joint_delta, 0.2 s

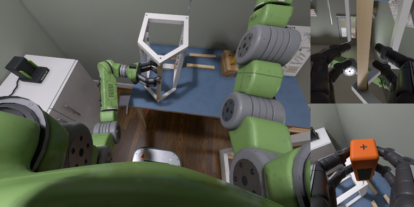R joints 6 69 35 26 90 -111 82, 760 -66 563, 45 76 -46, 86 -51 0, 34, tips 19 -23 144, 18 27 146, -18 28 146, -18 -22 144. L joints 14 -5 38 75 142 -130 -115, 476 42 254, -1 -100 0, 100 -1 0, 42, tips 19 29 147, 18 -29 146, -18 -29 147, -18 29 147. Torso joints 662. Base. Camera 97 8 727, 43 6 -90, 13 -99 0

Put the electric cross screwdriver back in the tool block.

R499499509503490503513486t500536480i500446463m500445464r500549468 L509502500497512485509501t500499501i500500500m500500499r500500500 B500500500
